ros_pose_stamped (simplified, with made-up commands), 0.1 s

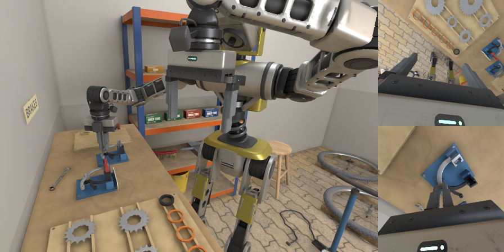R 381 -383 918, 0 0 -100, -58 82 0, 9. L 476 111 1167, 0 0 -100, 0 -100 0, 110. Base. Camera 785 310 1283, -77 -54 -34, -59 81 4
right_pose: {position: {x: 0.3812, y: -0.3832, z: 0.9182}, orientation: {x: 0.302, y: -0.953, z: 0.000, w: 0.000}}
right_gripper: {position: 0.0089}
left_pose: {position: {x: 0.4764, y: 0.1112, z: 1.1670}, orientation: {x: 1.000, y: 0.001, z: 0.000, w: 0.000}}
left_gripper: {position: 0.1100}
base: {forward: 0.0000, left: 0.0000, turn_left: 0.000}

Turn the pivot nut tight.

right_pose: {position: {x: 0.3812, y: -0.3832, z: 0.9182}, orientation: {x: 0.287, y: -0.958, z: -0.001, w: 0.000}}
right_gripper: {position: 0.0000}
base: {forward: -0.0001, left: 0.0000, turn_left: 0.000}
